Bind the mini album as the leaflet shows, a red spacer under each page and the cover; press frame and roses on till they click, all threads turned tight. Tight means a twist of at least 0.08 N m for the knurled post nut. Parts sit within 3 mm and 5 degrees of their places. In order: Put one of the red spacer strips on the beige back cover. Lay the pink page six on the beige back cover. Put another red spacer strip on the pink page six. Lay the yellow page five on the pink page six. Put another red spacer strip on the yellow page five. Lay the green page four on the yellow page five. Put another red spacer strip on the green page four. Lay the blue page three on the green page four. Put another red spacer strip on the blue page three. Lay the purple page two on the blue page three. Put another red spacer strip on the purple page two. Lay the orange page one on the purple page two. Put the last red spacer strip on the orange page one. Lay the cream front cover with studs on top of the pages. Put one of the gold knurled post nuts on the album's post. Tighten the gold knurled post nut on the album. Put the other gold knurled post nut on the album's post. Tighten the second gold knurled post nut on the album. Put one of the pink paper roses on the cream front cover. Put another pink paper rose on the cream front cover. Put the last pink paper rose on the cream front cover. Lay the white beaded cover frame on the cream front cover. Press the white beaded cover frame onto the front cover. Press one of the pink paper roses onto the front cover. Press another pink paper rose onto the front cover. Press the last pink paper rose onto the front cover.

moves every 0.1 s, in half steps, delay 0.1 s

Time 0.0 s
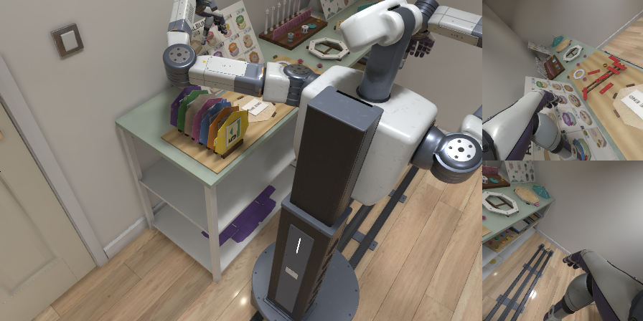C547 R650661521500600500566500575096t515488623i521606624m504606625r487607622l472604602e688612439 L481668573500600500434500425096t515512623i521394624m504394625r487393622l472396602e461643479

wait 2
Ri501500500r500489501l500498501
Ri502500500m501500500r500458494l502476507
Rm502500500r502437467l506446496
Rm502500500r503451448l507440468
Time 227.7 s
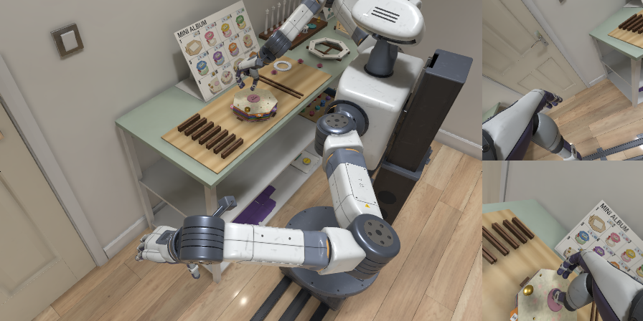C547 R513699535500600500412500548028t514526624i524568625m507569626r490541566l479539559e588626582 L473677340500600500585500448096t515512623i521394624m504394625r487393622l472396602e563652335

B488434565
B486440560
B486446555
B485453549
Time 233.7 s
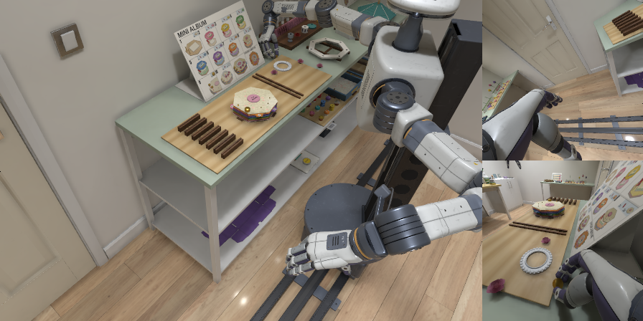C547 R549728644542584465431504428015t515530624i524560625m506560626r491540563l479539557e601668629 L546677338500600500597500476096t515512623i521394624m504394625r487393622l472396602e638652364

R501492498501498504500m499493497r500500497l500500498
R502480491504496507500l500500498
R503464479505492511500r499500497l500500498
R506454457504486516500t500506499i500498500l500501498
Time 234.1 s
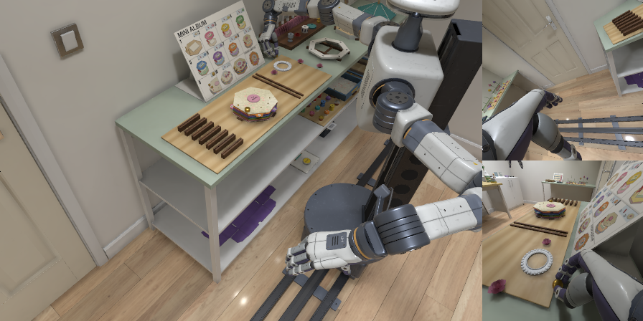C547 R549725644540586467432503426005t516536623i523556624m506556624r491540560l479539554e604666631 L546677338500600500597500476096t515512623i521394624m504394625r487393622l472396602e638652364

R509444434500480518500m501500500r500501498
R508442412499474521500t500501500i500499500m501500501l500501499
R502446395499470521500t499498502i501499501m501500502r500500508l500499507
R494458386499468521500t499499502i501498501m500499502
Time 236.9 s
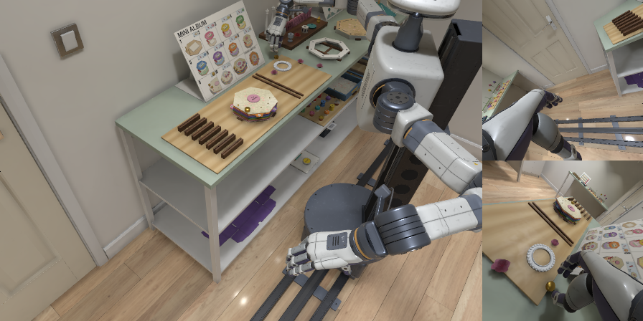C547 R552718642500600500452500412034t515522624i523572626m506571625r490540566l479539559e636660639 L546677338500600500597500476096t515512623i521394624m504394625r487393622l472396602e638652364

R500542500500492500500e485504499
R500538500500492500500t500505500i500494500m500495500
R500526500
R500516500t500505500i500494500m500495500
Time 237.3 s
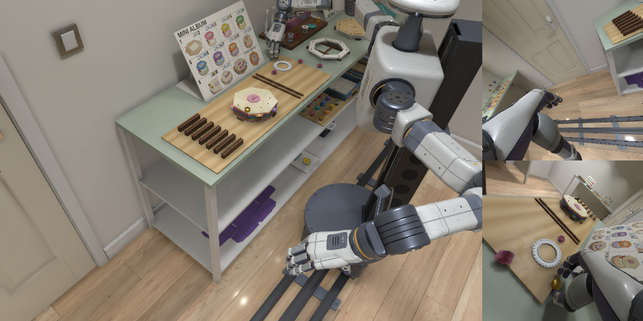C547 R552725642500600500457500410029t515525624i524568626m506569626r490540566l479539559e633661639 L546677338500600500597500476096t515512623i521394624m504394625r487393622l472396602e638652364

Rt500504500i500494500m500494500
Rt500504500i500494500m500495500
Rt500504500i500494500m500494500
Rt500499500i500498500m500494500
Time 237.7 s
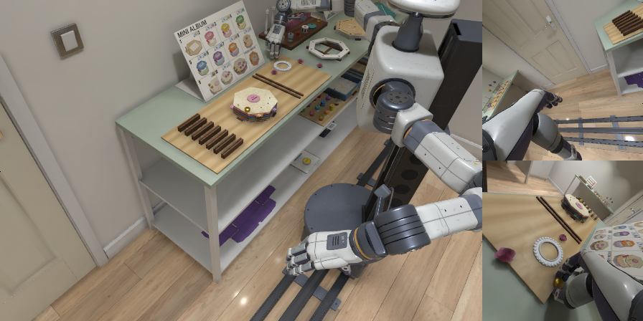C547 R552727642500600500458500409018t515529624i524562626m506562626r490540566l479539559e632661639 L546677338500600500597500476096t515512623i521394624m504394625r487393622l472396602e638652364

Ri500499499m500494500
Rt500507498i499495498m500498498r500500499
Rt501515496i499493498m500497497r500500497l500500497
Rt500511497i499495499m500499498l501500497
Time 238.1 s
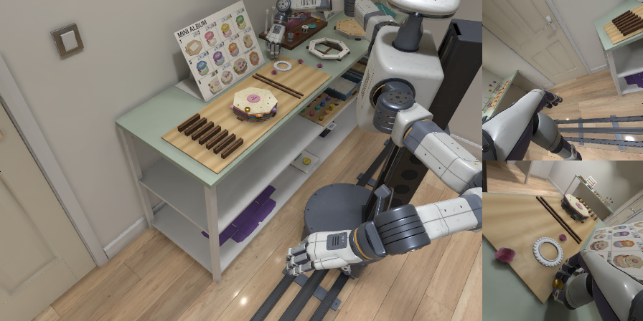C547 R552727642500600500458500409016t515528624i524559625m507559625r490540566l479539559e632661639 L546677338500600500597500476096t515512623i521394624m504394625r487393622l472396602e638652364

Rt501511498i499494499m499497499r500500497
R500496500t501512497i499493498m499495498r500500497l501501498
R500486500t502512497i499492497r500500497l500500498
R496472491500498500500t502513497m500494498r500500497l500500498
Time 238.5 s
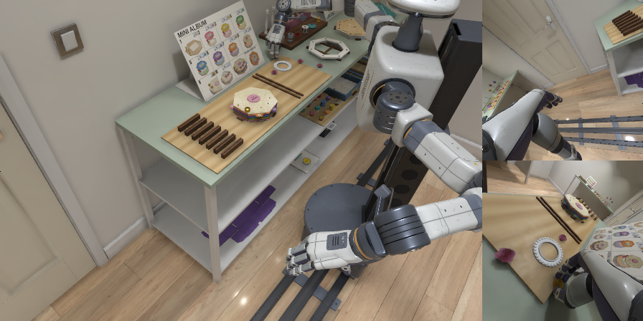C547 R552726642500600500458500409014t515531624i524559626m506560625r490540562l479540556e632661639 L546677338500600500597500476096t515512623i521394624m504394625r487393622l472396602e638652364

R490460474500494500500t502509498i499494498r500500497l500500498
R481454447500488500500t500501500i500499500m500499500l500501498
R471456420500480500500t500501500i500499500m500499500r500501498l500501498
R462458400500474500500t499497503i501500502m500499502r500500507l500499506
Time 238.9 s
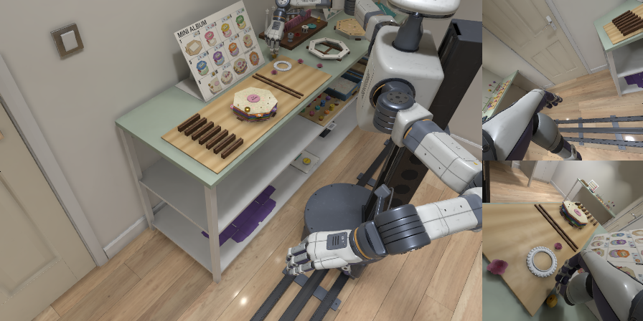C547 R549718635500600500462500407000t516540622i523553624m506554624r490540559l479540553e632660639 L546677338500600500597500476096t515512623i521394624m504394625r487393622l472396602e638652364

R458462391500472500500t499498503m500498502e454484494 Le500502500
R458464389500472500500t499500502i500498501m500497501e444482490
R466470405498478500500t500505500l500500502
R481484447498488500500t500507498i499496499m500497499
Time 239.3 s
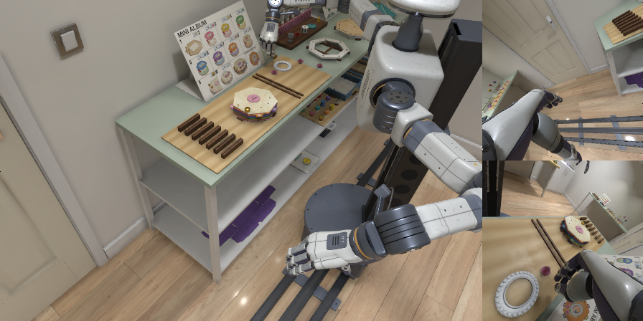C547 R541711614500600501480501402000t515539625i524552626m506552625r490540565l479539559e624657638 L546677338500600500597500476096t515512623i521394624m504394625r487393622l472396602e638653363

R494494485498496500500t501513495i498493497m500494497r500500498l500501498
Rt502516493i498491496m500492496r500500497l501500497
Rt501506498i499496499m500497499l501501497
R500500500t500502500i500498500m500499500r500500497l501501498
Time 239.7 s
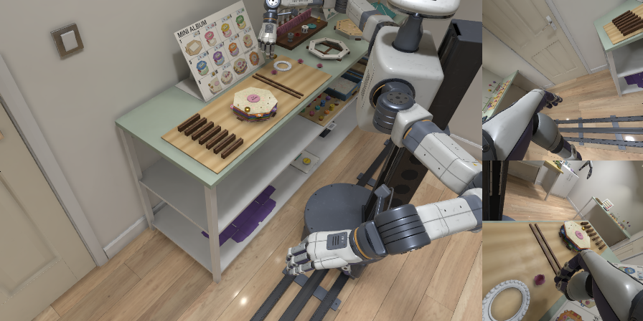C547 R540710610500600500484500401000t515543624i524550625m507550625r490540563l479539557e621657637 L546677338500600500597500476096t515512623i521394624m504394625r487393622l472396602e638653363

Rt500502499l500500498
Rt500501500i500503501m499498499
Rt499487502i500517503m498491489
Rt499469503i498536503m498487471r500500501l500500501
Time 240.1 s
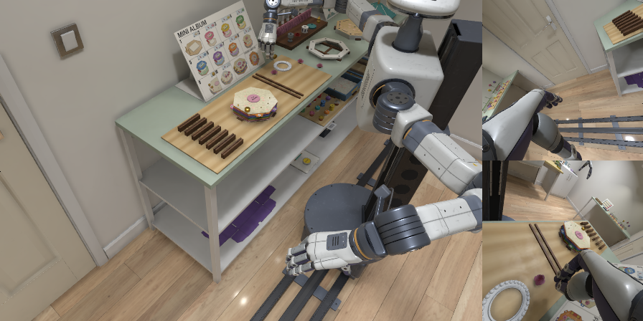C547 R540710610500600500483500401000t515541624i524552626m506549625r491540561l479540555e621657637 L546677338500600500597500476096t515512623i521394624m504394625r487393622l472396602e638653363

Rt498462502i495545499m501493458r499500503l500500502
Rt501463498i494534497m501502466r500500504
Rt501474495i495521495r500501503l500500502
Ri496510496r500500502l500500502
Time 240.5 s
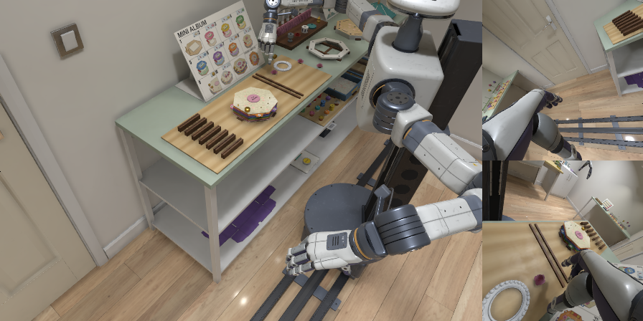C547 R540710610500600500483500401061t515494625i518600626m506542578r490540565l479539557e621657637 L546677338500600500597500476096t515512623i521394624m504394625r487393622l472396602e638653363

Rm500502497
Rl500500502
Rm500501498
hold
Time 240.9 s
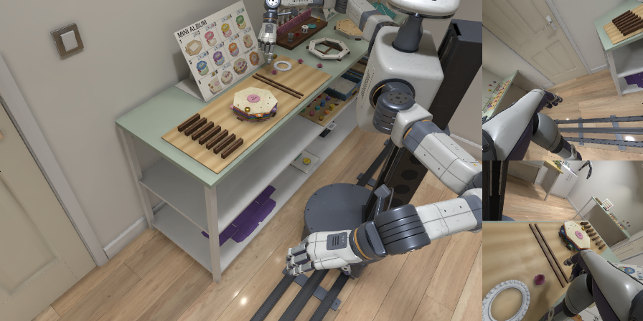C547 R540710610500600500483500401069t515488623i516601625m506544575r490540566l478539560e621657637 L546677338500600500597500476096t515512623i521394624m504394625r487393622l472396602e638653363

hold
R503500503t500514501i499493500
R504502507500504498500t500518502i499489500
R510502516497508497500t500516501i500489500
R516504523495512495500t500513500i500490499
R519504530494514493500t500512500i500488500
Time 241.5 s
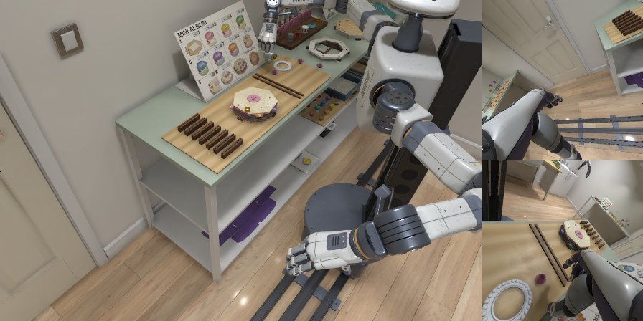C547 R541710612501600499481499402048t515504624i515591625m506544574r490540566l478539560e622657637 L546677338500600500597500476096t515512623i521394624m504394625r487393622l472396602e638653363

R522504534494516491500t500512500i500488500
R523504536494516491500t500510500i500488500
R525504537494518491500t500501500i500497500
R525504535494518491500t501506499i501492499m500500498r500500498l501500498
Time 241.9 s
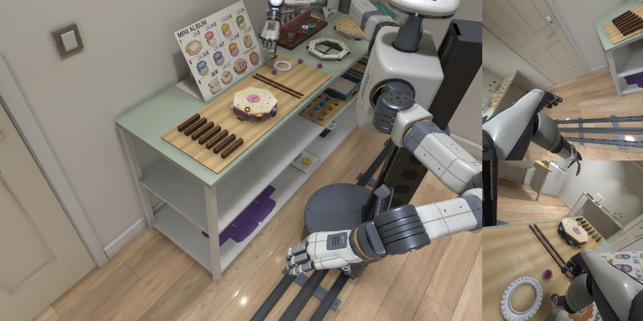C547 R545711618506600495471496404026t515519624i515576625m506544574r490540566l478539560e626658638 L546677338500600500597500476096t515512623i521394624m504394625r487393622l472396602e638653363

R523504536494518491500t500502500i500497500m499500500r500500501l501500500
R519506537496516491500t500499500i500499500m500500501r500500501
R515508538496516491500t500505499i500494499m500500499r500501500l500499500
R507510539496516491500t500499500i500501500m500500501r500501500l500499500
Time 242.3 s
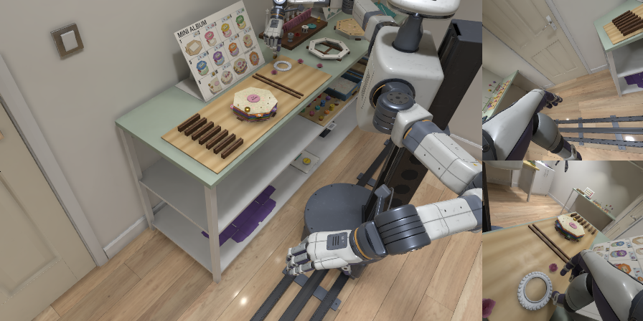C547 R550712625510599490460495409021t515521624i515572625m506543574r490540566l479539559e630659638 L546677338500600500597500476096t515512623i521394624m504394625r487393622l472396602e638653363

R499510539496518491500t500506499i500495499m500500499r500500499l500500499
R493510539495518489500t500499501i500502501m500500501r500500501l500500501
R491512539495516489500e475498498
R489514542497516488500e470498497
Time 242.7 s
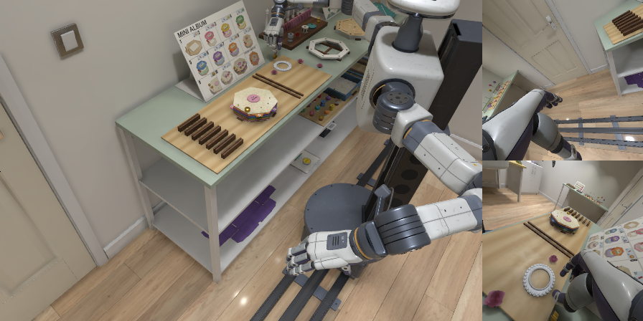C547 R550714633516597484448495415018t515524624i516570625m506543574r490540566l479539559e627659638 L546677338500600500597500476096t515512623i521394624m504394625r487393622l472396602e638653363

R487514542498516490500e468500495
R487512542498516490500
R489512540498516490500
R490512537498516490500
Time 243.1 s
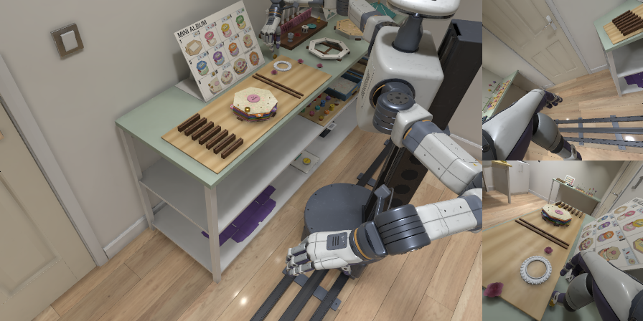C547 R548716640521596481439497420020t515522625i516571626m506543574r490541566l479539560e622660637 L546677338500600500597500476096t515512623i521394624m504394625r487393622l472396602e638653363

R491510531498514490500
R493506524498510492500
R495504514
hold
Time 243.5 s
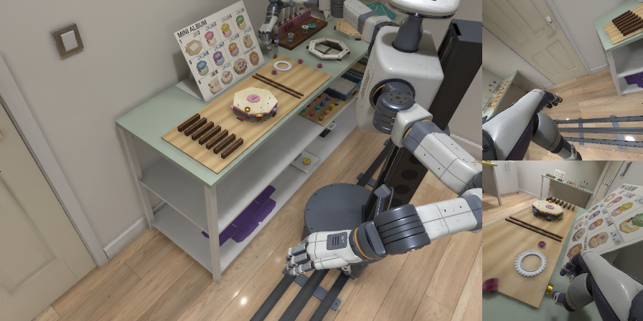C547 R547718646525594477432500427020t515522625i516571626m506543574r490541566l479539560e616661636 L546677338500600500597500476096t515512623i521394624m504394625r487393622l472396602e638653363

R500500502500500500500
hold
hold
hold
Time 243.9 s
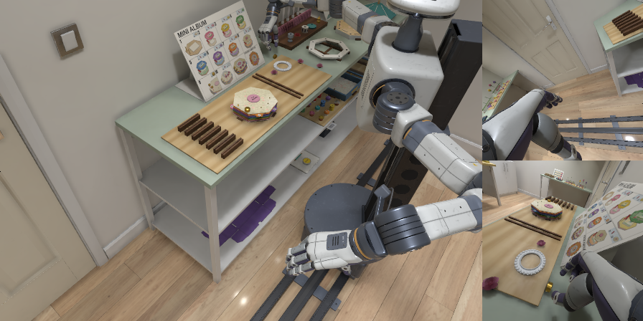C547 R547718647525594476432500427020t515522625i516571626m506543574r490541566l479539560e615661635 L546677338500600500597500476096t515512623i521394624m504394625r487393622l472396602e638653363

hold
hold
R500500502
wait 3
R501508498500502500500
R505518495
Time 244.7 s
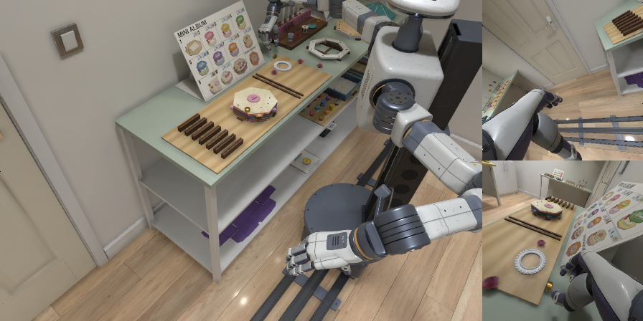C547 R547718647525594476432500427020t515522625i516571626m506543574r490541566l479539560e615661635 L546677338500600500597500476096t515512623i521394624m504394625r487393622l472396602e638653363

R508530492500504500500
R510538489500504500500
R510540491500504500500
R510536491500504500500
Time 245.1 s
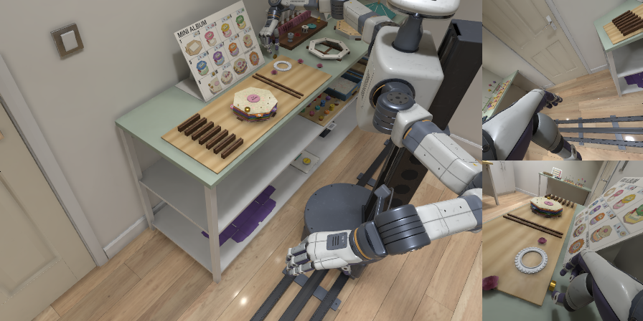C547 R548723646525594476430500429020t515522625i516571626m506543574r490541566l479539560e618663636 L546677338500600500597500476096t515512623i521394624m504394625r487393622l472396602e638653363

R507526494
R505514495
R501506498
hold
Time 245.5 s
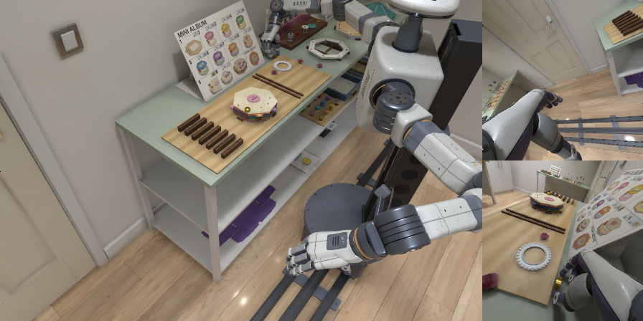C547 R550728644524594475429500430020t515522625i516571626m506543574r490541566l479539560e620665637 L546677338500600500597500476096t515512623i521394624m504394625r487393622l472396602e638653363

hold
hold
Rt500506500i500495500
hold
Rt500506500i500494500
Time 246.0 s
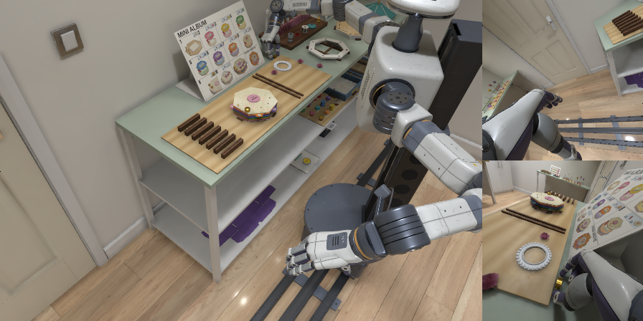C547 R550729644524594476429500430016t515525625i516569626m506543574r490541566l479539560e620665636 L546677338500600500597500476096t515512623i521394624m504394625r487393622l472396602e638653363

Rt500505500i500494500
Rt500505500i500494500
Rt500505500i500494500
Rt500503499i500496499l500500499
